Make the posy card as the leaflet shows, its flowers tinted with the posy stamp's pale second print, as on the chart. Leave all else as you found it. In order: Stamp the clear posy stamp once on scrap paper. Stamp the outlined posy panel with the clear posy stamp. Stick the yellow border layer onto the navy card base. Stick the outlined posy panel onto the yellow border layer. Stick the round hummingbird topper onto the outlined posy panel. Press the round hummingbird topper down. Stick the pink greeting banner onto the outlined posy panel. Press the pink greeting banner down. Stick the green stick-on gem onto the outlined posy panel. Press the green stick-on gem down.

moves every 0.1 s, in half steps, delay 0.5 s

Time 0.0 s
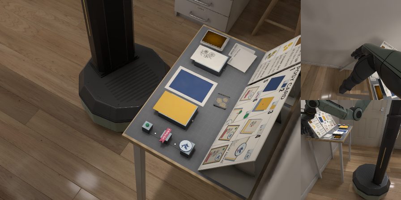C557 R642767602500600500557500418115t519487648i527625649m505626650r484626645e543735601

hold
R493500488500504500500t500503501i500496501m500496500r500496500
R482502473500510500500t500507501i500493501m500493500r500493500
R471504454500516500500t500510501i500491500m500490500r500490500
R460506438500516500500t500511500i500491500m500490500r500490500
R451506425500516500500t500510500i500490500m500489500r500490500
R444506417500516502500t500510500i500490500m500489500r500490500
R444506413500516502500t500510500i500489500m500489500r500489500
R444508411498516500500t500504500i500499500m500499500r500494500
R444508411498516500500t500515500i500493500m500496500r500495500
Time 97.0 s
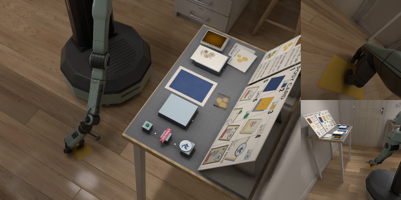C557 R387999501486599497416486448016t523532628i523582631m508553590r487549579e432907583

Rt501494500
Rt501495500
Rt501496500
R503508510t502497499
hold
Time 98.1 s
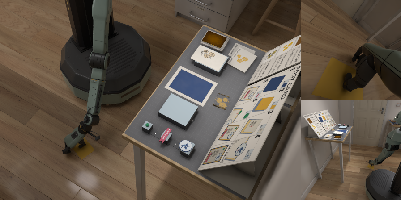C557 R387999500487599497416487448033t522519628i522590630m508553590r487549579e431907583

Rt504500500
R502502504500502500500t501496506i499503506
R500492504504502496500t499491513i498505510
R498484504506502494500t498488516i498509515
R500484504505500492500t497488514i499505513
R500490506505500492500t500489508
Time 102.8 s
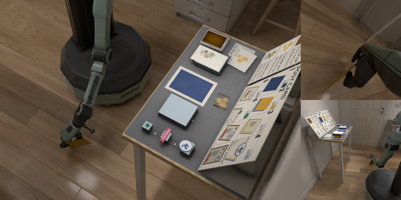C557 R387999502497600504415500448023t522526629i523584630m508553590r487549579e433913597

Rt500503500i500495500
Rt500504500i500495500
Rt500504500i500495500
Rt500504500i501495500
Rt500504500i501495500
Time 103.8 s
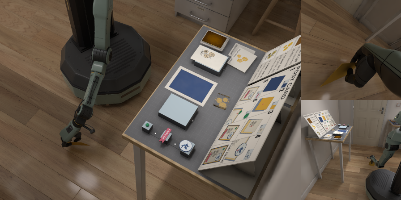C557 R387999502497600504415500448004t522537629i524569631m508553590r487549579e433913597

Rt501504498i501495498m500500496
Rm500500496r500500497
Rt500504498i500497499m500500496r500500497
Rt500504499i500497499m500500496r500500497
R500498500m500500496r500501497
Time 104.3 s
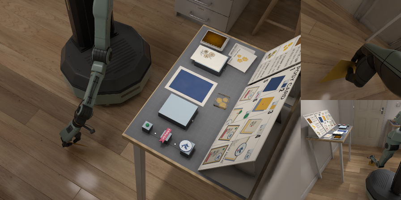C557 R387999502497600504415500448001t522540629i525566631m508553589r487549579e433913597

R500496500i500499500r500501497
R500494500t500501500m500501499r500501498
Rr500501500
R500496500i500499500m500500502
R500496500r500500501
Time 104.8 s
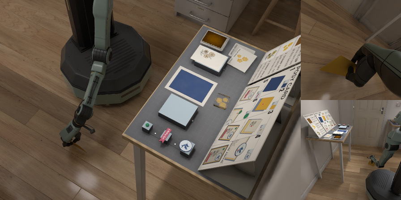C557 R387999502497600504415500448000t523543627i525562629m508552581r487549573e433913597

R500494500i500498500
R500496500t500502500r500500501
R500496500r500500501
R500494500
R500494500t500503499i501498499
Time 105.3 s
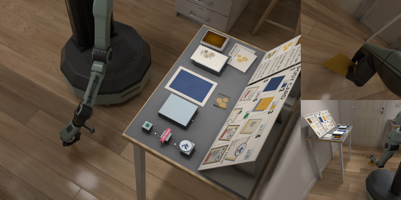C557 R387998502497600504415500448000t523544628i525562630m508553580r487550571e433914598

R500496500
hold
hold
hold
hold
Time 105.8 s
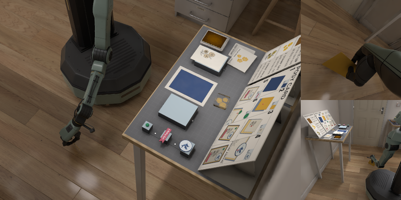C557 R387996502497600504415500448000t523544628i525561630m508553581r487550572e433914598

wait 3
R500498500
R500492500e500492498
R500484500e500482498
R500476498e500474498
R500470500e500470498
R500462500e500464498
R500456500e500460500
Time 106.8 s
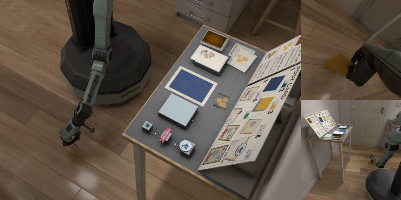C557 R387995502497600504415500448000t523545628i526561630m508553581r487550572e433914598

R500448500e500460502
R500452500e500460502
R500456500e500460500
R500458500e500460498
R500458500e500460498
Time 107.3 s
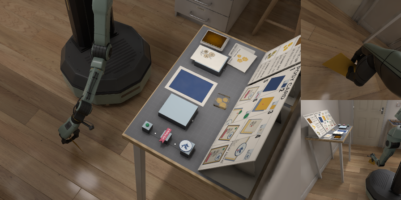C557 R387987501497600504415500448000t523545628i526561630m508553581r487550572e433906598

R500460500e500460498
R500462500e500458498
R500460500e500458498
R500460500e500458498
R500458500e500458498
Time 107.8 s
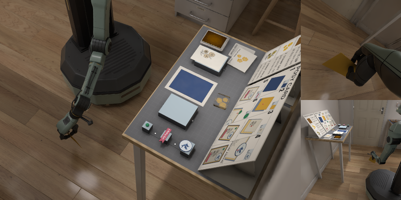C557 R387974501497600504415500448000t523545628i526561630m508553581r487550572e434895599

R500456500e500458500
R500458500e500458498
R500458500e500458498
R500458500e500458498
R500456500e500458498
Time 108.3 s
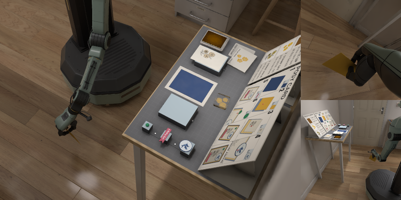C557 R387963501498600504415500448000t523545628i526561630m508553581r487550572e434884599

R500456500e500458500
R500460500e500458498
R500460500e500458498
R500458500e500458498
R500456500e500458500
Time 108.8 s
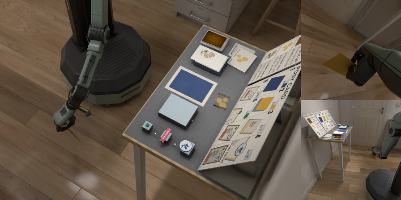C557 R387951501497600504415500448000t523545628i526561630m508553581r487550572e434872599

R500458500e500458500
R500458500e500458498
R500458500e500458498
R500458500e500458500
R500460500e500458498
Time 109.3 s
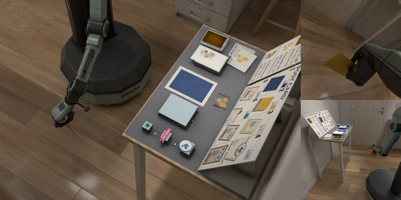C557 R387939501497600504415500448000t523545628i526561630m508553581r487550572e434860599

R500458500e500458498
R500460500e500458498
R500466500e500458496
R500474500e498464496
R500482500e500476498
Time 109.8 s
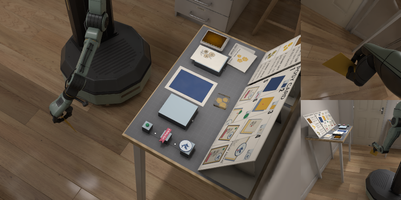C557 R387928501497600504415500448000t523545628i526561630m508553581r487550572e434849599

R500492502
hold
hold
hold
hold
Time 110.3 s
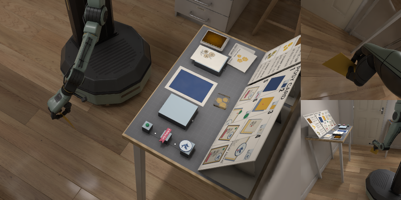C557 R387919501497600504415500448000t523545628i526561630m508553581r487550572e433837598

R500496500
R500492500e500490498
R500484500e500482498
R500476500e500474498
R500468500e500470500
R500462500e500464500
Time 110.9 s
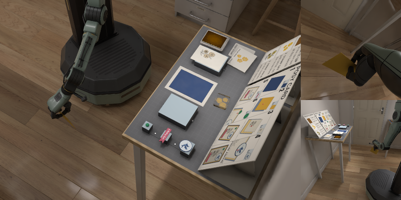C557 R387918501497600504415500448000t523545628i526561630m508553581r487550572e433836598

R500456500e500460500
R500448500e500458502
R500448500e500458502
R500456500e500458500
R500458500e500458498
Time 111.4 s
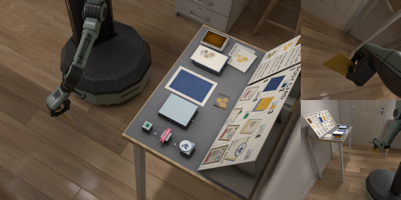C557 R387912501497600504415500448000t523545628i526561630m508553581r487550572e433831598

R500456500e500458498
R500456500e500458498
R500458500e500458500
R500460500e500458498
R500458500e500458498
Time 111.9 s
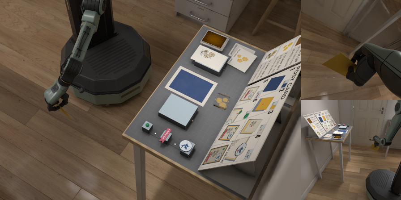C557 R387899501498600504415500448000t523545628i526561630m508553581r487550572e434820599

R500456500e500458500
R500458500e500458498
R500458500e500458498
R500458500e500458498
R500458500e500458500
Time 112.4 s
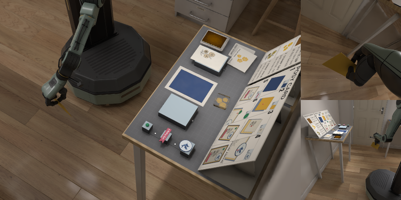C557 R387887501498600504415500448000t523545628i526561630m508553581r487550572e434808599

R500460500e500458498
R500458500e500458498
R500456500e500458500
R500456500e500458500
R500458500e500458500
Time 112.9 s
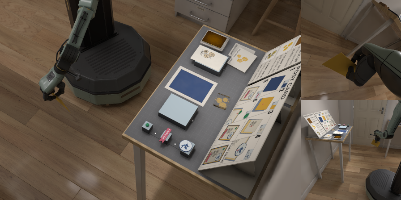C557 R387875501497600504415500448000t523545628i526561630m508553581r487550572e434796599

R500460500e500458498
R500458500e500458500
R500458500e500458500
R500458502e500458500
R500458500e500458500
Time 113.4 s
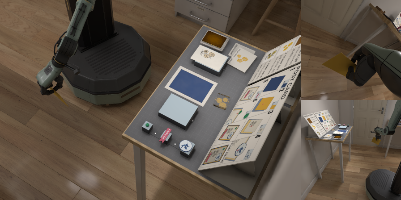C557 R387864501497600504415500448000t523545628i526561630m508553581r487550572e434785599

R500458500e500458498
R500458500e500458498
R500462500e500458498
R500468500e500458496
R500476500e500466496
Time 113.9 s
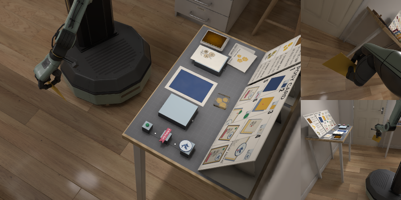C557 R387852501497600504415500448000t523545628i526561630m508553581r487550572e434773599

R500484500e500480498
hold
hold
R510484501500498504500
R522468503498498506500
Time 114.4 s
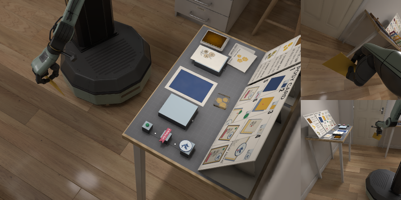C557 R387842501497600504415500448000t523545628i526561630m508553581r487550572e433761598

R532456502499496508500
R536448502499496510500t501503499i500497498r500500499
R542438501499496508500i500496498m500500499
R546430501499496508500t501504499m500500498r500501498
R548428501499496508500m500501497r500501497
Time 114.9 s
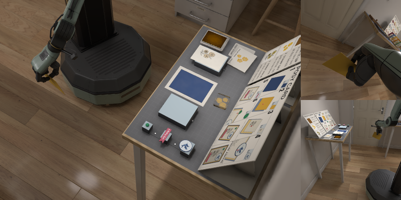C557 R388839501496600504415498447000t523545628i526561630m508553581r487550572e434759599

R550428503499496508500t501504498m500501497
R552428503499496508500m500501497r500501498
R556432502499496508500
R560436502499496508500
R564438502499498508500
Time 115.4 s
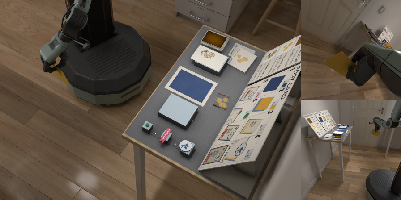C557 R399822502487599501418490444000t523545629i525561630m508553579r487551571e439761607

R570444501499498508500
R574450501498496506500
R578456503500496506500
R580460503499496508500
R582466503499496508500
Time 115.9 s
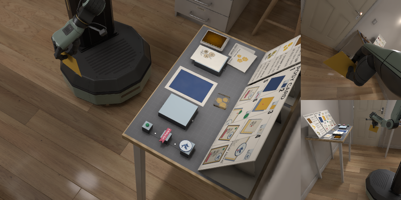C557 R414803503479598498421481442000t523545628i525561630m509554576r487552568e442762611

R586472502499496508500
R588478502499496508500
R588482504498496506500
R588484504498496506500
R588484502499496508500
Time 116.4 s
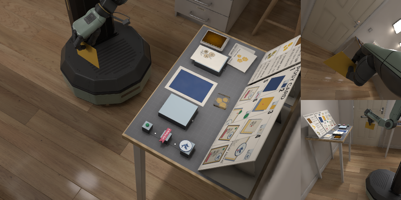C557 R432791504472596495424474440000t523545628i525561630m509554576r487552568e447762610

R588486504499496508500
R586486504496496506500
R580486503496496506500
R572486503496496506500
R560488502498496506500
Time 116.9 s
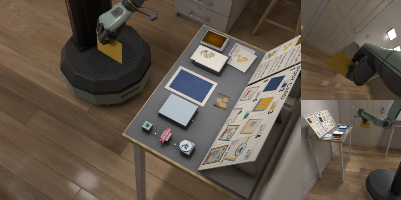C557 R456785505465593491429467438000t523545628i525561630m509554576r487552568e454760606

R550492503499498508500
R540494503497496508500
R530496502496496506500
R516498501
hold
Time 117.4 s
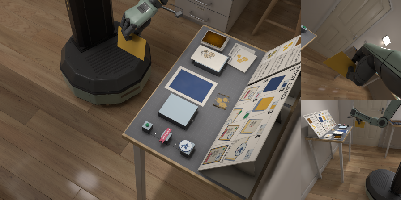C557 R480781506457589486434458437000t523545628i525561630m509554576r487552568e465757601

hold
hold
hold
hold
B505500500
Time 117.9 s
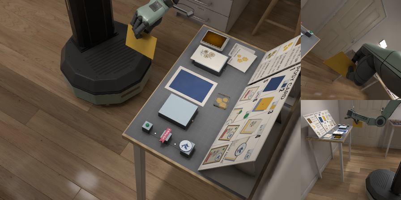C557 R488779507453586483438453437000t523545628i525561630m509554576r487552568e471755600

B515500500
B525500499
B534500499
B542500499
B549500499
B554500499
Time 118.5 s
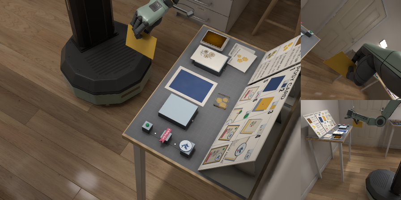C557 R488779507453587483438454436000t523545628i525561630m509554576r487552568e471755599

B557500499
B558500498
B558500498
B555500499
B550500499
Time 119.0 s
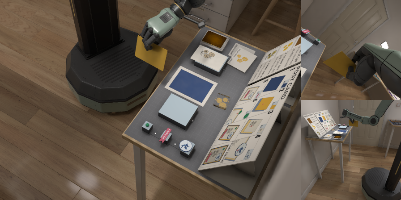C557 R499779490453587483438454437000t523545628i525561630m509554576r487552568e482755582

B544500499
B536500499
B526500500
B517500500
hold
